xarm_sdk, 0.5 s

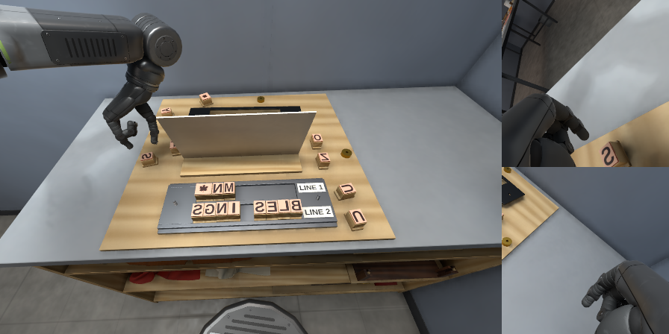R 388 -402 1107, 0 0 -100, 99 17 0, 25, tips 15 19 124, 15 75 125, 7 43 74, -10 40 66, -22 39 59. L 467 316 940, -24 -10 -97, 38 -93 0, 25, tips 15 -19 124, 15 -75 125, 6 -44 74, -10 -40 66, -22 -39 60. Base. Head 7 42. Camera 148 9 1271, 63 9 -77, 12 -99 -2
right.set_servo_cartesian([387.7, -402.3, 1106.5, 179.7, 0.0, 99.8])
right.set_gripper_position(225)
right.move_thumb(15.3, 18.6, 124.5)
right.move_index(15.0, 74.9, 125.4)
right.move_middle(6.5, 43.1, 73.8)
right.move_ring(-10.1, 40.1, 65.8)
right.move_little(-21.7, 38.6, 59.1)
left.set_servo_cartesian([466.7, 315.8, 939.8, 180.0, 15.0, 22.1])
left.set_gripper_position(223)
left.move_thumb(15.2, -19.1, 124.3)
left.move_index(15.1, -74.6, 125.3)
left.move_middle(6.5, -43.9, 73.7)
left.move_ring(-9.9, -40.2, 65.8)
left.move_little(-21.7, -39.0, 59.7)
base.move(0.0, 0.0, 0.0)
head.move(6.9, 42.3)

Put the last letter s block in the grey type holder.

right.set_servo_cartesian([388.2, -402.4, 1106.3, 179.7, 0.0, 99.8])
right.set_gripper_position(224)
right.move_thumb(15.4, 18.4, 124.5)
right.move_index(14.8, 74.2, 125.3)
right.move_middle(6.5, 43.2, 74.0)
right.move_little(-21.4, 38.6, 59.2)
left.set_servo_cartesian([465.5, 317.9, 918.9, 180.0, 15.0, 22.0])
left.set_gripper_position(222)
left.move_thumb(15.4, -18.6, 124.3)
left.move_index(15.0, -74.4, 125.3)
left.move_middle(6.5, -44.1, 73.2)
left.move_ring(-10.0, -40.5, 65.1)
left.move_little(-21.4, -39.1, 59.8)
base.move(0.0, -0.1, 0.0)
